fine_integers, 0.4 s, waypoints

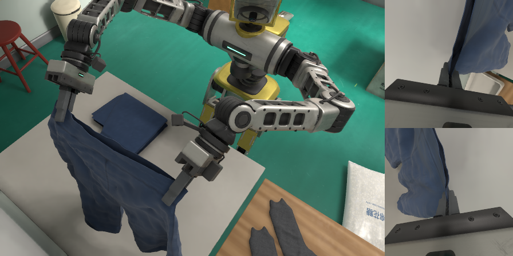R 693 -141 505, 80 37 -48, 51 0 86, 3. L 690 188 505, 86 -9 -50, -51 0 -86, 3. Base. Camera 835 340 1052, -46 -33 -82, -60 80 2
69278,-14059,50479,14829,18457,12597,323,69034,18789,50476,-15656,16522,-9950,325,0,0,0

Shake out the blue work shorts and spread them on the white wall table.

65025,-14098,46137,15151,18742,12339,0,64783,18853,46071,-16033,16854,-9627,0,-2,4,3
